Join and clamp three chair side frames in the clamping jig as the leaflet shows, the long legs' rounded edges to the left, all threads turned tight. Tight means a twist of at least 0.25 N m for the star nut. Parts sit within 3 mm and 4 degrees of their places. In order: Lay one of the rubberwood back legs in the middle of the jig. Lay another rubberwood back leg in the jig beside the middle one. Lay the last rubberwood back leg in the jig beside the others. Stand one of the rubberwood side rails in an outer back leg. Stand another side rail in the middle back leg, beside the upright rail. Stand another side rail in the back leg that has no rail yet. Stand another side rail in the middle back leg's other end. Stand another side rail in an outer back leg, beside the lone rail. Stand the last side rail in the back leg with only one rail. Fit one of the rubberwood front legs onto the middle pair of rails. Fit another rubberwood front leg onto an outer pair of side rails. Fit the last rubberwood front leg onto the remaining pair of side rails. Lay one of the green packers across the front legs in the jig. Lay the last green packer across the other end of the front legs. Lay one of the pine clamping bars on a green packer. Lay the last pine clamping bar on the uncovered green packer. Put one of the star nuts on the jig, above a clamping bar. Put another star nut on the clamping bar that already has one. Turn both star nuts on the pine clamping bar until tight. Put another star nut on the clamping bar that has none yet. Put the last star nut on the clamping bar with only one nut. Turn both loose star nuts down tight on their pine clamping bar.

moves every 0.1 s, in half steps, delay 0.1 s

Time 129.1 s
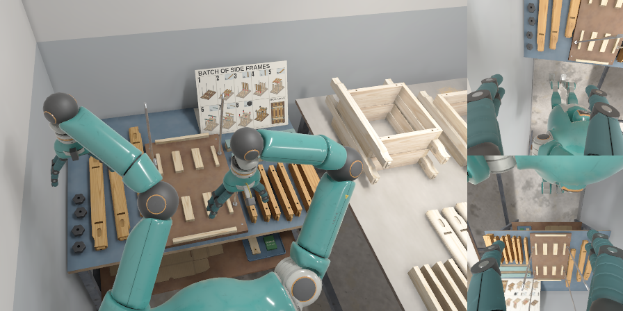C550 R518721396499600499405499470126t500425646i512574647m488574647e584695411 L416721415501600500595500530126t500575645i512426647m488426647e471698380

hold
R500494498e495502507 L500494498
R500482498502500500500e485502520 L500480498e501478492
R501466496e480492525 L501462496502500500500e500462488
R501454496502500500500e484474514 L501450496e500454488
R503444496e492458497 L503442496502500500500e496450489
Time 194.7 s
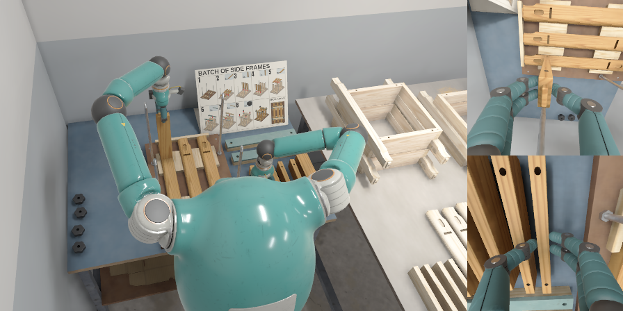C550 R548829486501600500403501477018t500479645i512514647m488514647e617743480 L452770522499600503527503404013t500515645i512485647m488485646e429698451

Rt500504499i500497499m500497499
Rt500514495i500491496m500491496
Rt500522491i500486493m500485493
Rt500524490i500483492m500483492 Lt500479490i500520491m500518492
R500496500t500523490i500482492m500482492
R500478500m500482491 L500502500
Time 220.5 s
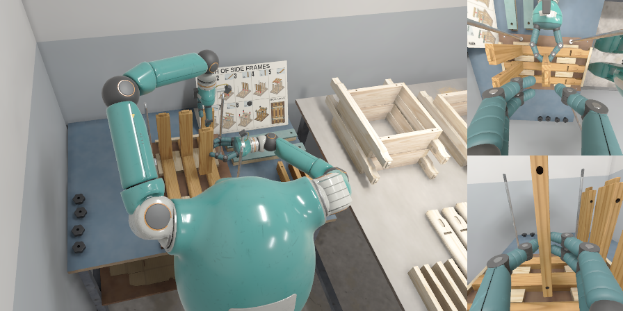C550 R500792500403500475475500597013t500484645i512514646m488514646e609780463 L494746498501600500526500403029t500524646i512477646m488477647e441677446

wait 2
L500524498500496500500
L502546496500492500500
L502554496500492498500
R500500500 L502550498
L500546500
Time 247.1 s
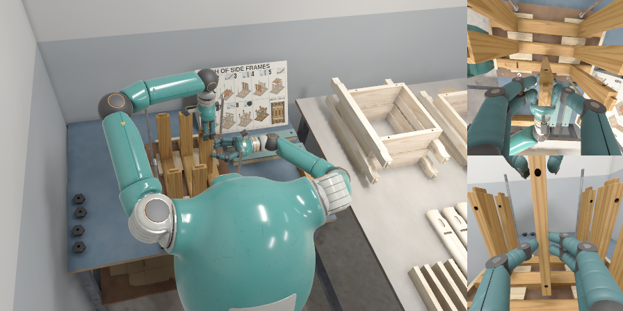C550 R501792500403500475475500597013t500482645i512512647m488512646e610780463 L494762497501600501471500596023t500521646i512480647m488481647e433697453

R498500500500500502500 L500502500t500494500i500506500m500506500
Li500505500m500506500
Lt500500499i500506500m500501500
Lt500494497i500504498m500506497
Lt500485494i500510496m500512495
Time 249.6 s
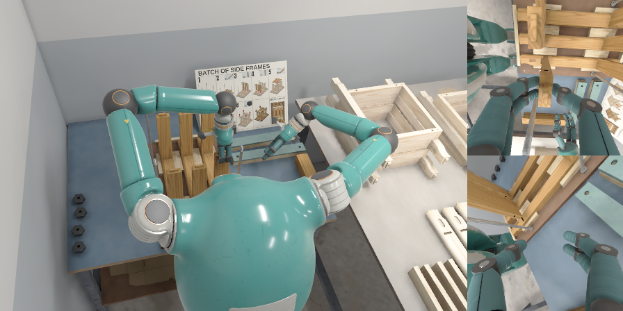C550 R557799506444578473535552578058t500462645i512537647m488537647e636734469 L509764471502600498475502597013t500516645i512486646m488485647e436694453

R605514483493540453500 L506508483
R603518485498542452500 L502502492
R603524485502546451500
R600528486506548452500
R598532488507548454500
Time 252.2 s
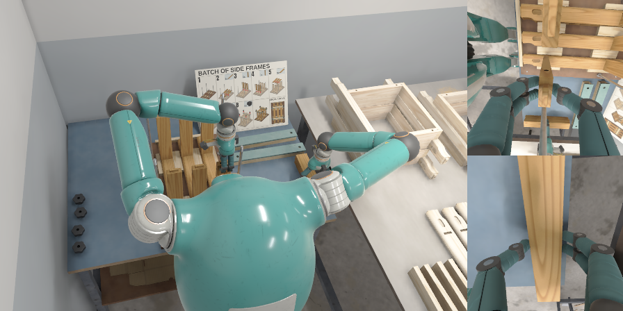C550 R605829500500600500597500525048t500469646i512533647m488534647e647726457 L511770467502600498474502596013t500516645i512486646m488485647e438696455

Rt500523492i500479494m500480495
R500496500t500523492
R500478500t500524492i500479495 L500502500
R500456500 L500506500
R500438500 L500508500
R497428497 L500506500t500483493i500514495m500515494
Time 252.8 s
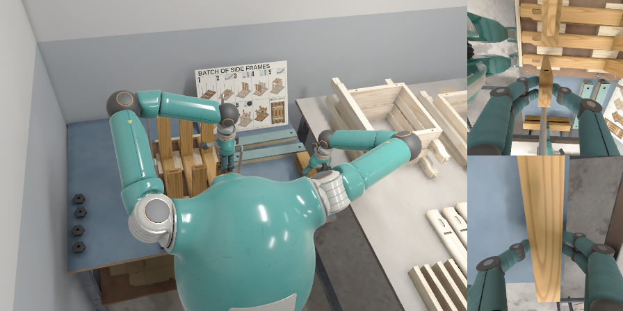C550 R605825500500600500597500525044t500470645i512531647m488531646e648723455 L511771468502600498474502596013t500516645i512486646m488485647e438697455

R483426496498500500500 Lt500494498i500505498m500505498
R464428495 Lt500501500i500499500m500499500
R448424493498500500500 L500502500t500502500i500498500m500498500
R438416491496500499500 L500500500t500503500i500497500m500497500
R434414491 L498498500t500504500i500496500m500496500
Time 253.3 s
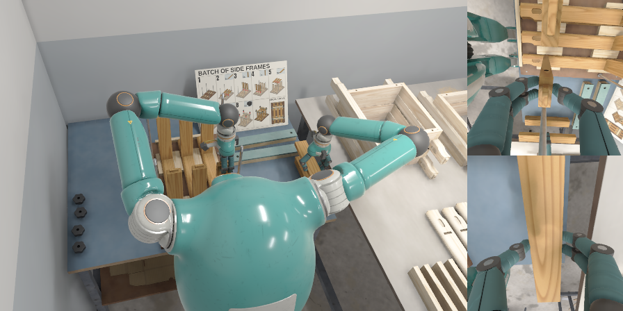C550 R598805499500600500597500525044t500470645i512531647m488531646e648715453 L511772468502600498474502596017t500518645i512484647m488484647e438697455

R432414491 L498492500t500506500i500494500m500493500
R430416490496500501500e476482531 L500472500m500495500
R430416490 L500452500t500503500
R429416494 L491448502e492468483
R429418494498500500500 L477456502
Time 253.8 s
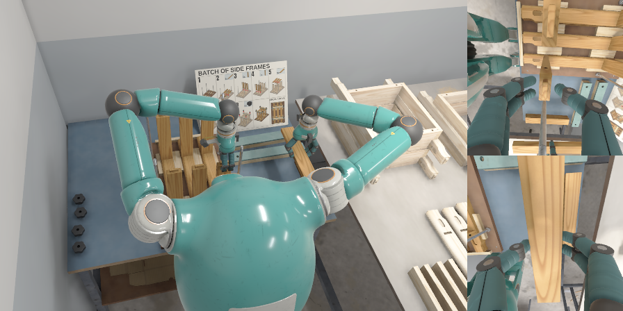C550 R580782496500600497597501525044t500470645i512531647m488531646e643711460 L511766468502600498474502597029t500524645i512478647m488477647e438694454

R427420496 L453458507
R424422497496500499500 L429460511
R420422496 L414458513
R418424498 L409458516
R418430498 L407460518e439490449
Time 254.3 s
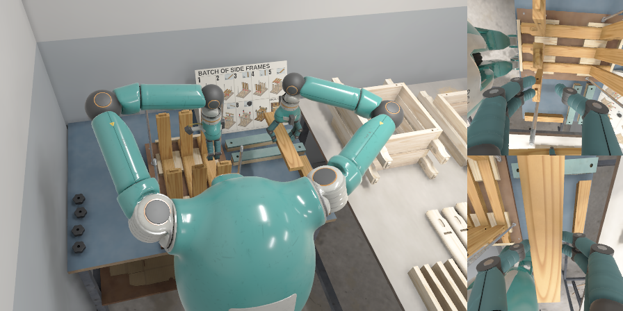C550 R559761495501600495597501525044t500470645i512531647m488531646e629707473 L497754470502600499474502597030t500524645i512477647m488477647e425690446

R416432497 L404464519e443492448
R412436496e417452533 L404466521e448498452
R406444495e414436521 L405470525500500502500e455502458
R402454496e409442516 L404470527e463502460
R398464497e404450511 L405470525e469502461
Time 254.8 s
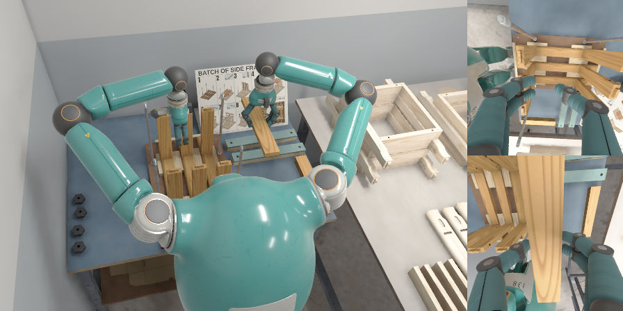C550 R536743494501600495597501525044t500470645i512531647m488531646e608697483 L471744476502600498474502597030t500524645i512477647m488477647e410689432

R393482498502500500500e401460508 L407472524
R391500497504500501500e399478507 L414476523501500502500
R395520500e402500510 L429482519
R396532502504500501500e403512506 L449484516
R402546504504500501500e406524505 L473492508
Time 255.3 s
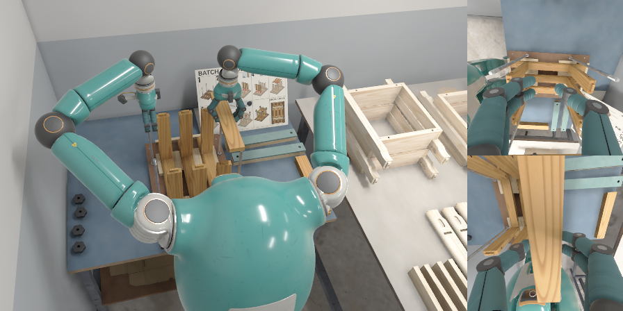C550 R507740494501600497597500525044t500470645i512531647m488531646e581689486 L448737482502600499474501597030t500524645i512477647m488477647e402690423

R406548503e412524498 L491496502
R419552502
R435550504503500503500
R460548504
R481544501
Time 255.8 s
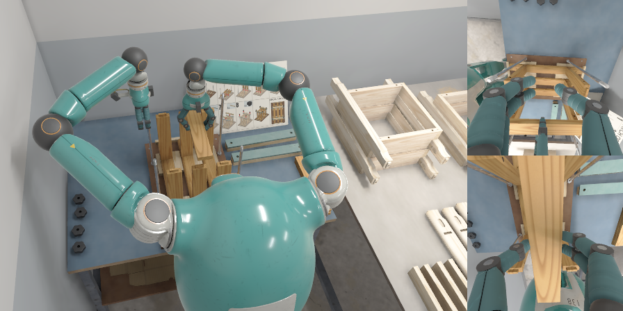C550 R484753495501600499597500525044t500470645i512531647m488531646e558696485 L444737483501600499474501597030t500524645i512477647m488477647e402690422

R494526500
hold
R500498500
L500500500
hold
hold
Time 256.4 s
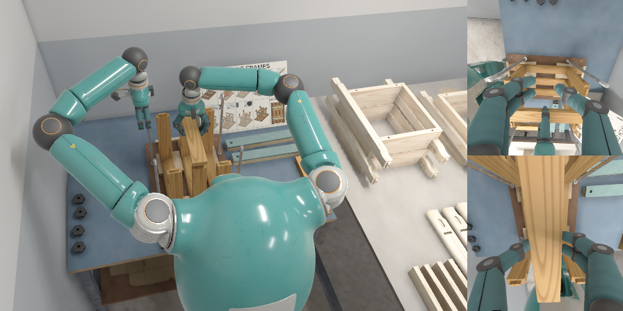C550 R481759495500600500597500525044t500470645i512531647m488531646e556699486 L444737483501600499474501597030t500524645i512477647m488477647e402690422

R499506506
R498514510502498500500
R499514506
R500508502
R500506500
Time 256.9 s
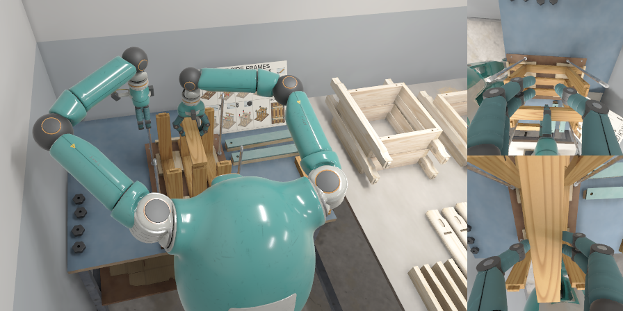C550 R481762496500600501597500526044t500470645i512531647m488531646e555701486 L444737483501600499474501597030t500524645i512477647m488477647e402690422

R500508500
R500508500
R500508500
hold
R500502500
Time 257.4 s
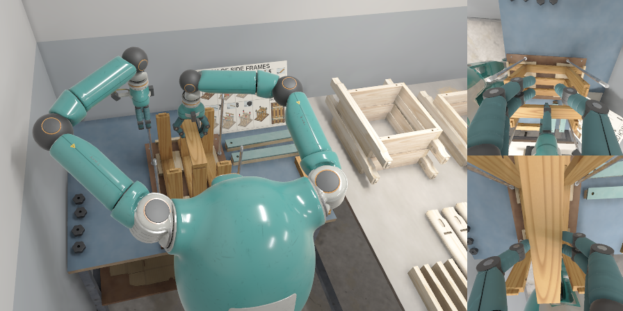C550 R481764496500600500597500525044t500470645i512531647m488531646e555702486 L444737483501600499474501597030t500524645i512477647m488477647e402690422

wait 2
R500504500
R500506500
R502508500
R500506500t500518495i500484496m500486497
Rt500506498i500495499m500495499
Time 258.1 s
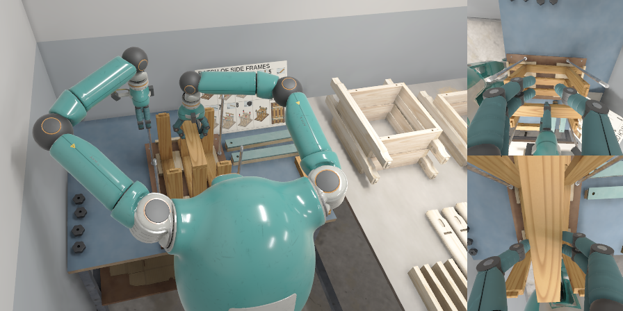C550 R481765496500600501597500525044t500470645i512531647m488531646e555702487 L444737483501600499474501597030t500524645i512477647m488477647e402690422

R500502500t500499500i500501500m500501500
Rt500498500i500502500m500502500
R500496500t500497500i500503500m500503500
R500472500t500497500i500504500m500504500
R502450500t500497500i500503500
R512450501t500497500m500501500
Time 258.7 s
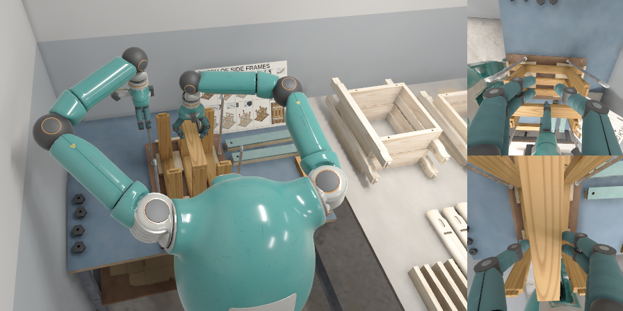C550 R481763496500600500597500525051t500466645i512534647m488534646e555702486 L444737483501600499474501597030t500524645i512477647m488477647e402690422

R527464499t500497500m500501500
R553474501i500501500e554476506
R580480504502498500500
R598488502
R607500500500498502500
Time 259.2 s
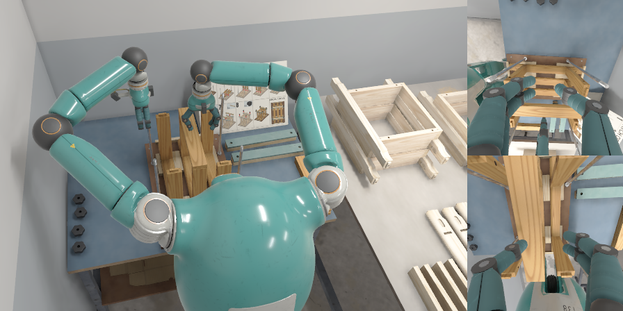C550 R492753497499600502597500526057t500463645i512536647m488536646e567695487 L444737483501600499474501597030t500524645i512477647m488477647e402690422

R610510499
R608522499
R604534498498498500500e600512486
R598544498e596514481
R594552497
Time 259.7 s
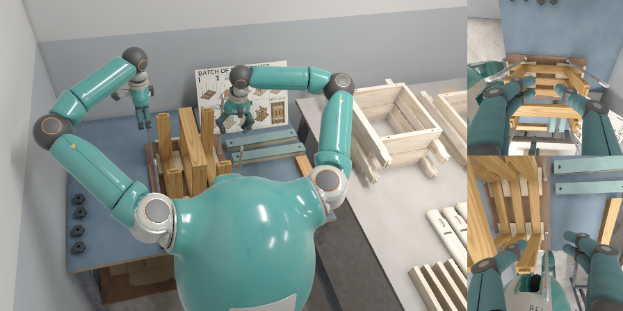C550 R523759496498600501596502528057t500463645i512537647m488536646e602698485 L444736483501600499474501597030t500524645i512477647m488477647e402690422

R592560497500500500500
R592560497
R592560497
R592560497498502500500
R591558500
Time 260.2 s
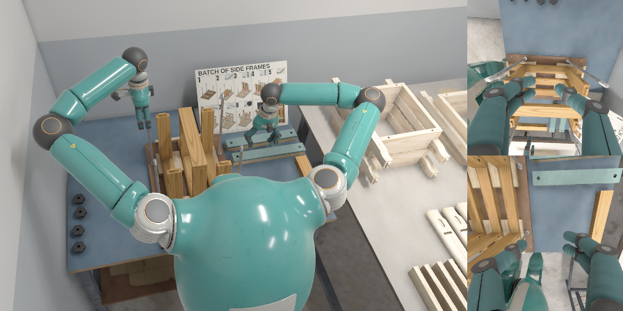C550 R548774495497600501596502528057t500463645i512537647m488536646e624705476 L444737483501600499474501597030t500524645i512477647m488477647e402690422

R592558505
R591560507500502498500e557510453
R591562509e549508455
R588562512500502498500e541510459
R587564514
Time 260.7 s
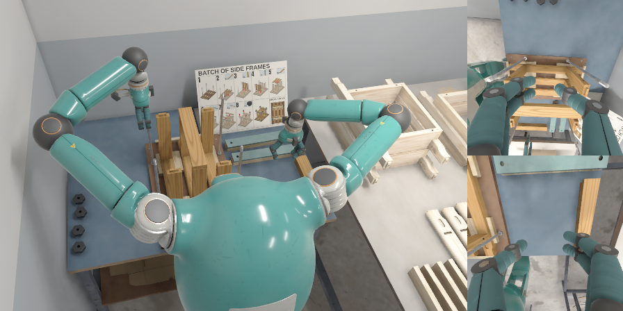C550 R571789496498600501596502526057t500463645i512537647m488536646e637708466 L444737483501600499474501597030t500524645i512477647m488477647e402690422

R585564513499502498500
R585564513
R583566513500502500500
R578562511
R564554510500502498500
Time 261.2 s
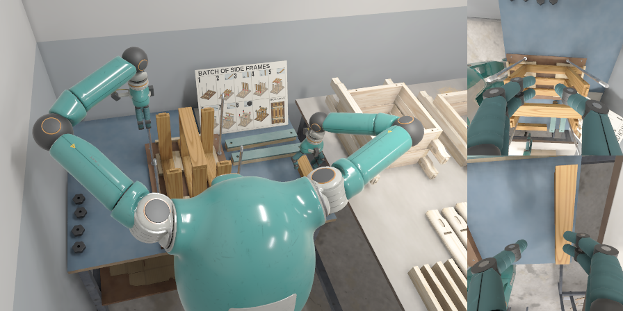C550 R594807500499600500597501525057t500463645i512537647m488536646e645711458 L444737483501600499474501597030t500524645i512477647m488477647e402690422

R539548508
R517544504
R506528501
hold
hold
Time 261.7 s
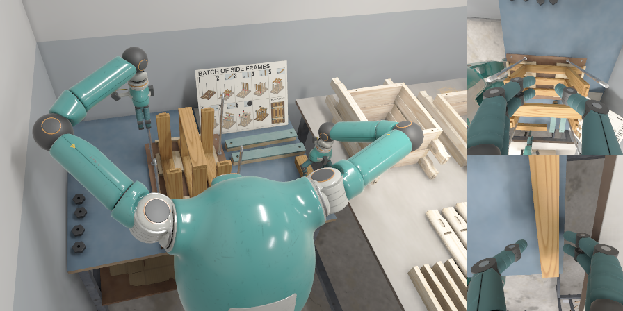C550 R604819501500600500597500524057t500463645i512537647m488536646e646716458 L444737483501600499474501597030t500524645i512477647m488477647e402690422

hold
R502520499
R507540498
R507548498
R502544500e490518516
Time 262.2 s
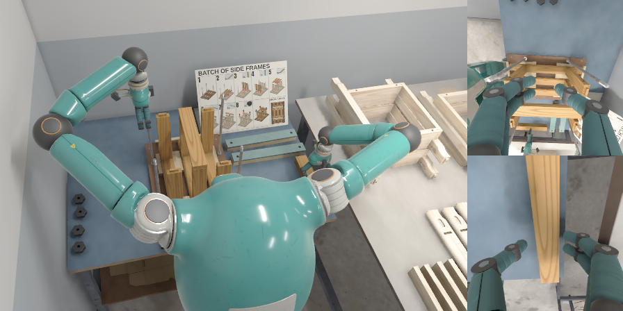C550 R605824501500600500597500524057t500463645i512537647m488536646e645718459 L444737483501600499474501597030t500524645i512477647m488477647e402690422

R500542500
R498536501502498500500t500504500i500496500m500496500
R500524500t500505500i500495500m500495500
Ri500495500
R500502500t500504500i500495500m500501500
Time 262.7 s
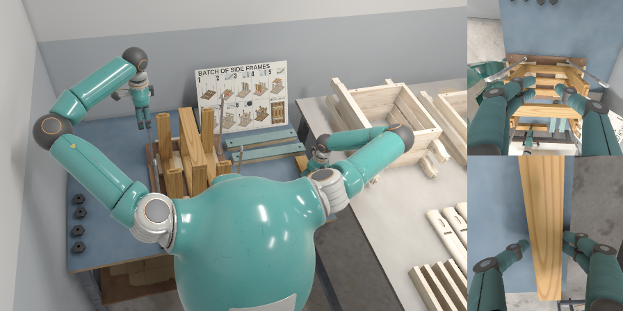C550 R605833501500600500597500525051t500466645i512534647m488534646e643723462 L444737483501600499474501597030t500524645i512477647m488477647e402690422

R500502500t500504500i500495500
Rt500500501i500499500m500500501
Rt500508498i500493498m500492499
Rt500517495i500486496m500484497
Rt500524492i500481495m500481495
Rm500483496
Rt500524492i500480495m500482496
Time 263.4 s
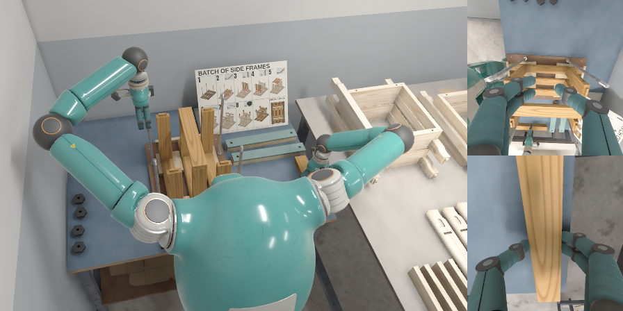C550 R605834501500600500597500525044t500470645i512531646m488531646e643723462 L444737483501600499474501597030t500524645i512477647m488477647e402690422

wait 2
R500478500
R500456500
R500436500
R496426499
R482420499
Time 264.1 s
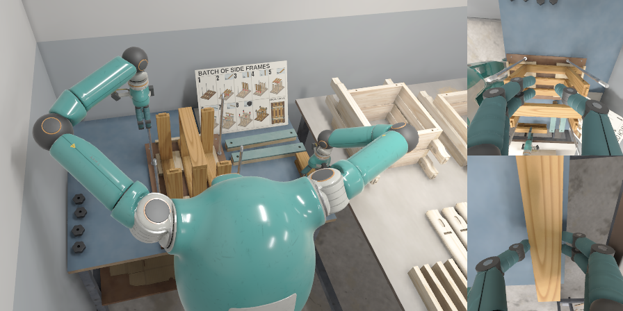C550 R605823501500600501597500525044t500470645i512531646m488531646e646716458 L444736483501600499474501597030t500524645i512477647m488477647e402690422

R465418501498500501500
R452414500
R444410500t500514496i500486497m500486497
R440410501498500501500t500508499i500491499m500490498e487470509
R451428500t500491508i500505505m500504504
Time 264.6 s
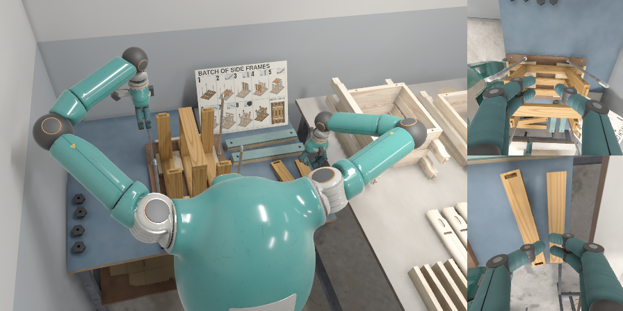C550 R594800501499600500597501525000t500494637i512510641m488511642e645709457 L444737483501600499474501597030t500524645i512477647m488477647e402690422

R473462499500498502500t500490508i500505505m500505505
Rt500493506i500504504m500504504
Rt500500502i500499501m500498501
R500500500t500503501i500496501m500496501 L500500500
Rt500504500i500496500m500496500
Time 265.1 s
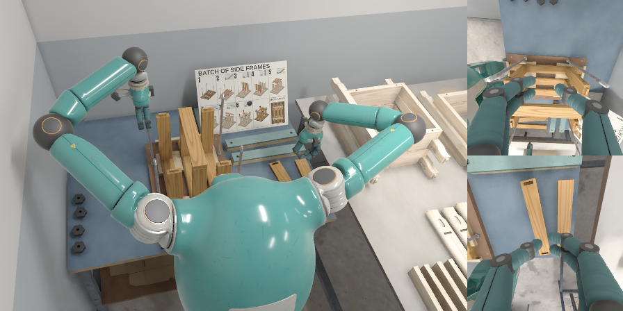C550 R589793501498600499597502525008t500488645i512512646m488513646e644707457 L444737483501600499474501597030t500524645i512477647m488477647e402690422

Rt500504500i500496500m500495500
R502504500t500496500i500503500m500502500
R516522500492500500500t500486500i500513500m500512500
R535546499480498497500t500478500i500520500m500520500
R549566500472498495500t500476500i500522500m500521500
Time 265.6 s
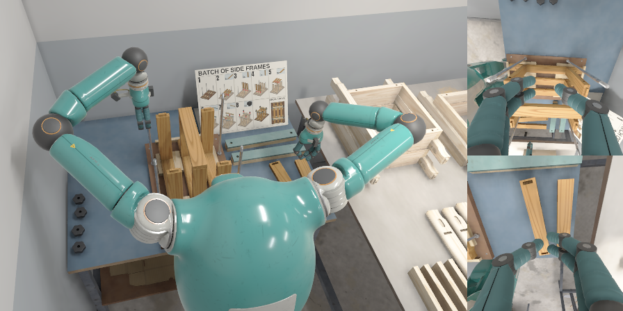C550 R591796501498600495597503525016t500483645i512516647m488516647e643709459 L444737483501600499474501597030t500524645i512477647m488477647e402690422

R553578501471500493500i500518500m500518500
R551582503472500489500
R545580503477500486500
R529568501486500490500
R512554501495500495500
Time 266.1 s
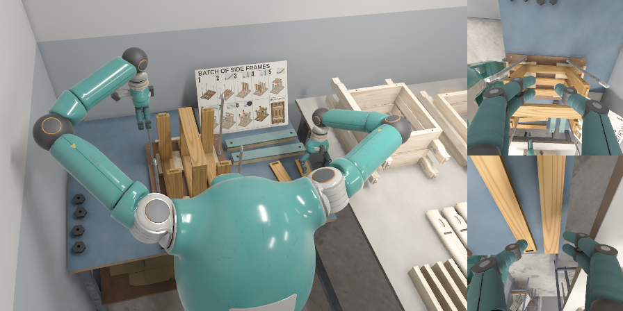C550 R603815500506596472597501525056t500463645i512536647m488536647e639719467 L444737483501600499474501597030t500524645i512477647m488477647e402690422

R504530501
R500512500
hold
hold
R502520499
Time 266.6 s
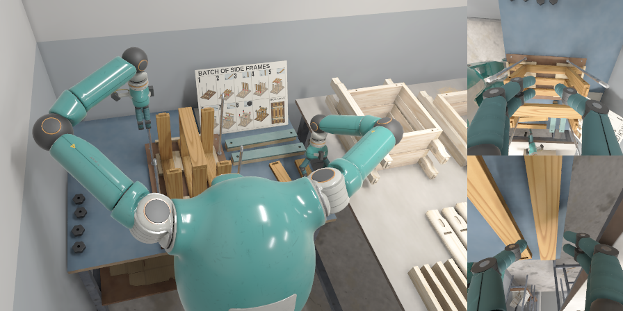C550 R605822500509595470597499525057t500462645i512537647m488537647e636723469 L444737483501600499474501597030t500524645i512477647m488477647e402690422

R502540499e489516510
R502548500
R500544502500502500500
R500544500
R500538500t500504500i500496500m500496500
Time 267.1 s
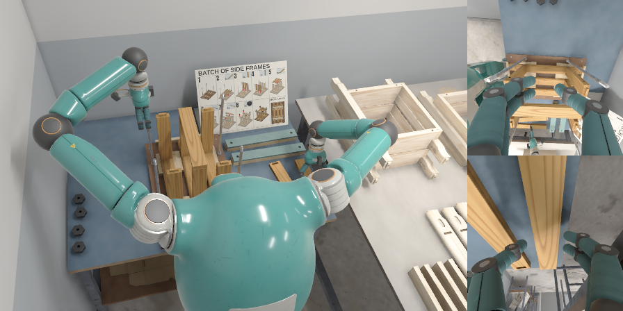C550 R605833500509595469597499525057t500462645i512537647m488537647e633730471 L444737483501600499474501597030t500524645i512477647m488477647e402690422

R500522500t500505500i500495500m500495500
R500508500t500505500i500495500m500495500
R500504500t500505500i500501500m500499500
Rt500505500i500501500m500501500
Rt500502500
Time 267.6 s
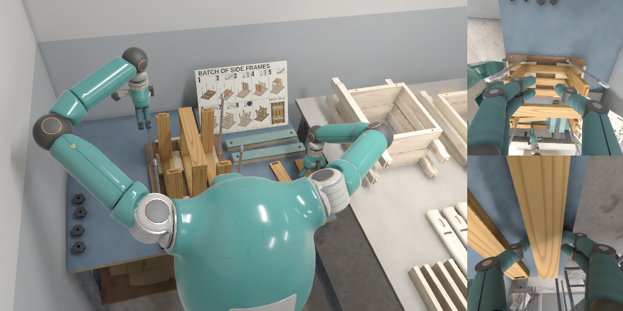C550 R605837500509595470597499525049t500467646i512533647m488533647e633732472 L444737483501600499474501597030t500524645i512477647m488477647e402690422

Rt500508498i500492499m500492499
Rt500516495i500484497m500484497
Rt500523492i500479495m500478495
R500496500i500481496m500480495
R500478500t500524492i500481495m500480495
R500454500
R500434500
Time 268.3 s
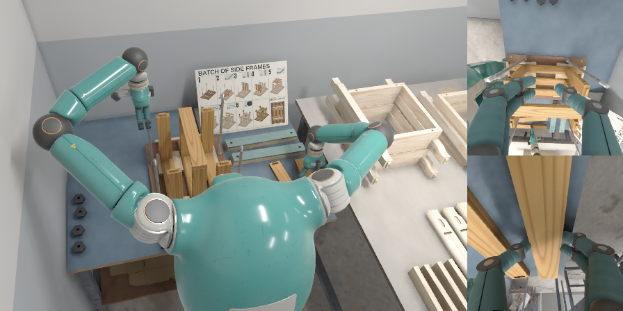C550 R605836500509595470597499525044t500470645i512531646m488531647e633731471 L444737483501600499474501597030t500524645i512477647m488477647e402690422

R496422499
R482412499
R468406498500500502500e506450491
R455402497502500500500
R450402495502500500500
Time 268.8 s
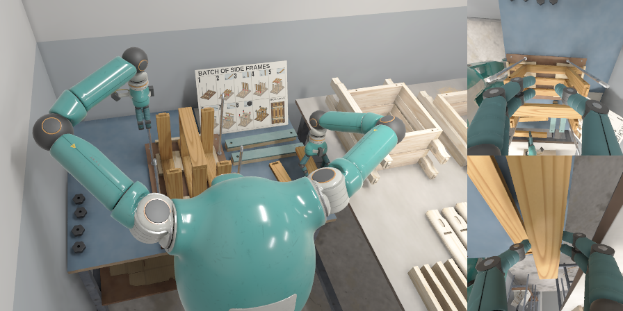C550 R602814500508595470597500524044t500470645i512531646m488531647e637719468 L444737483501600499474501597030t500524645i512477647m488477647e402690422

R448402495
R447402497500500500500
R443402498502500500500
R441404497
R439406497e476464514
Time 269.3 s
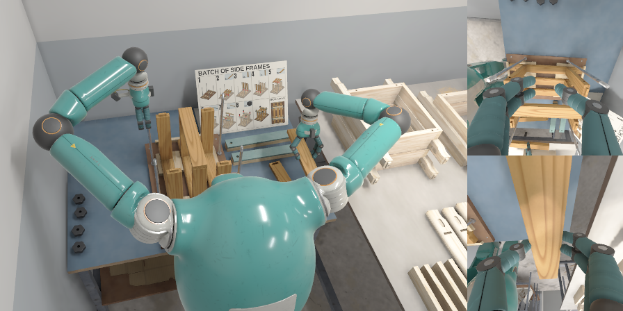C550 R585785499507596473597500524044t500470645i512531646m488531647e635707468 L444737483501600499474501597030t500524645i512477647m488477647e402690422

R436408498500500500500
R432410499
R430412499
R426414498502500500500
R422420497
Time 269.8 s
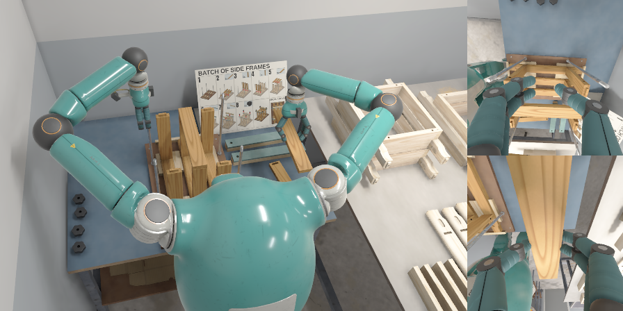C550 R569763499507596473597500524044t500470645i512531646m488531647e627701473 L444737483501600499474501597030t500524645i512477647m488477647e402690422

R418424498t500523492i500478494m500485496
R412430496
R406438497e421468527
R402448496e414466523
R396458494e407460516
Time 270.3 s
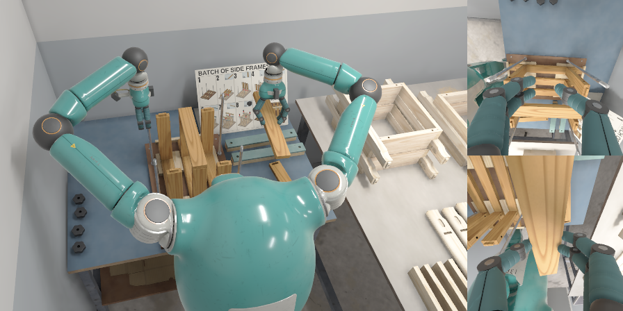C550 R546743498507596474597500524041t500471645i512532647m488528646e609693481 L444737483501600499474501597030t500524645i512477647m488477647e402690422

R392468493e402466512
R390480495498500500500e396482511
R390492495e394496510
R400504497e403506506
R413520503498500501500e414516505
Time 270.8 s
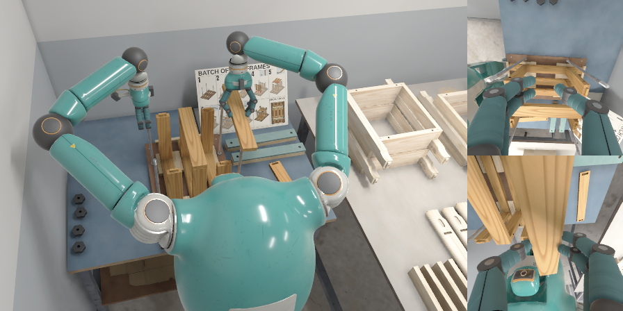C550 R517736497507596473597499524042t500471645i512532647m488528646e582686484 L444737483501600499474501597030t500524645i512477647m488477647e402690422

R434532508498500501500
R456548511498500500500
R480564515498500500500
R493574519498498500500
R500570515498498500500
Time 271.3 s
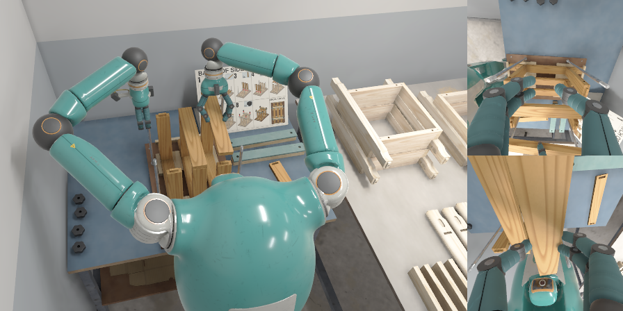C550 R501747499508595471597499524042t500471645i512532647m488528646e566693486 L444737483501600499474501597030t500524645i512477647m488477647e402690422

R502556507
R502532500
hold
hold
hold
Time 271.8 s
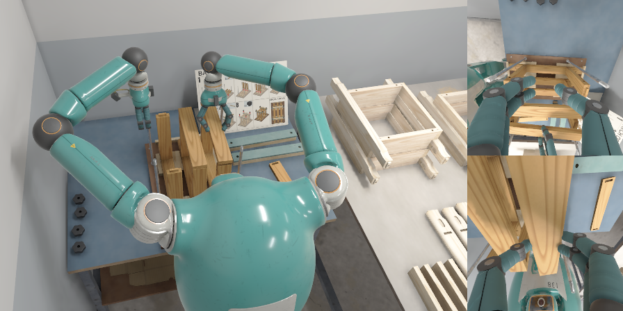C550 R502759501509595470597499525042t500471645i512532647m488528646e565700488 L444737483501600499474501597030t500524645i512477647m488477647e402690422

R500502502499502496500
R499502504496502493500
R498502501496500491500
R498504501497500489500
R496504501497502489500
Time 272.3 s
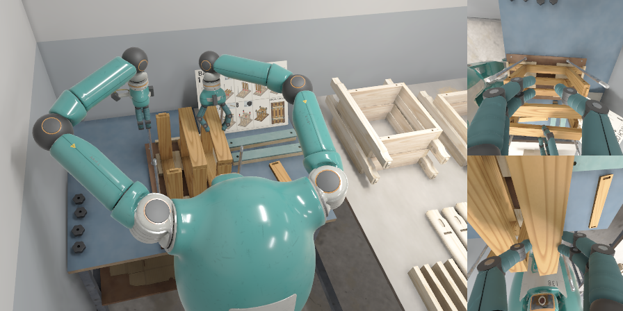C550 R502759501514594468597494525042t500471645i512532647m488528646e560701487 L444737483501600499474501597030t500524645i512477647m488477647e402690422

R498502501496502491500
R500502502
R500504502
R500508500
R500510500
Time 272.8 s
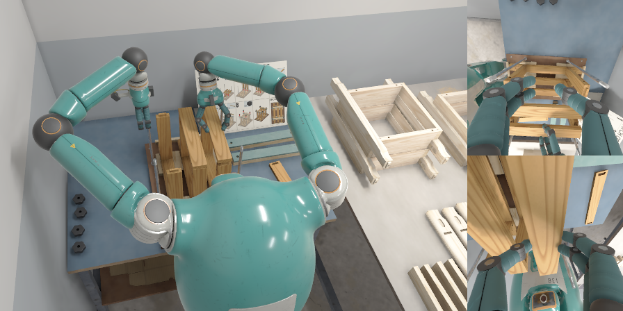C550 R501760502518592466597490524042t500471645i512532647m488528646e557702487 L444737483501600499474501597030t500524645i512477647m488477647e402690422

R500510500
R500508500
hold
R500502500
hold
